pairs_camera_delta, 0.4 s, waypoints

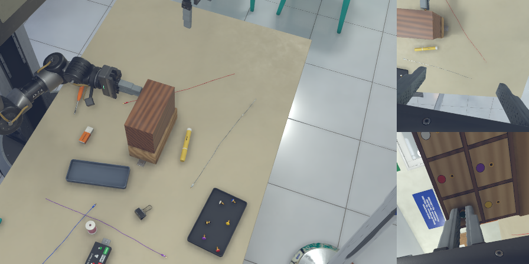R -189 -128 1520, 94 31 -15, -2 48 88, 10. L 0 -338 1338, -3 52 86, 47 -75 47, 110. Camera 1388, 3 -52 -86

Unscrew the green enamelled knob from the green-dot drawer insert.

R: position x=-2 y=-3 z=-1 rotation rx=-49.3 ry=-15.5 rz=+6.8 grip=-10 | L: position x=-1 y=-1 z=+0 rotation rx=+0.0 ry=+0.0 rz=+0.0
